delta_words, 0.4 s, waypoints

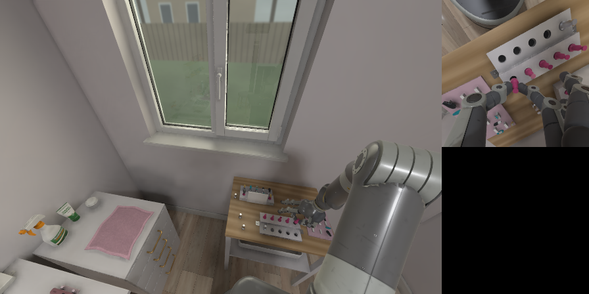R 427 815 392, -14 98 13, -75 -19 64, 7, tips 0 -17 175, 30 96 175, 0 13 178, -30 108 170. Base. Camera 892, 0 62 79, 100 0 0

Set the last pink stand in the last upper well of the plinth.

R down 2 tipaway 0 close 7t500513495i500500500m500479491r500501499 B500500500
